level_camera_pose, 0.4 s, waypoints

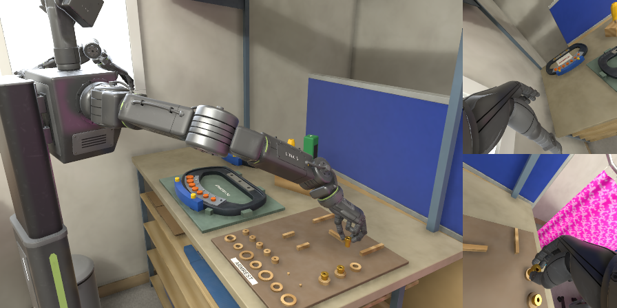R 293 519 809, 0 100 0, 98 0 -20, 11, tips 13 26 104, 20 49 106, 5 51 105, -8 35 47, -18 35 43. L -476 241 1552, 0 100 0, -75 1 -66, 81, tips 13 10 103, 18 -89 104, 3 -90 105, -11 -90 102, -24 -88 86. Base. Camera 609, -1 33 94, 100 2 0
R573630452500600500598500480011t500500500i500500500m500500500r500500500l500500500 L381560638500600500425501434081t500500500i500500500m500500500r500500500l500500500 B500500500

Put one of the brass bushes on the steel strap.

R562624473500600499599501517000t501512496i499492497m500494498r499501499l501499501
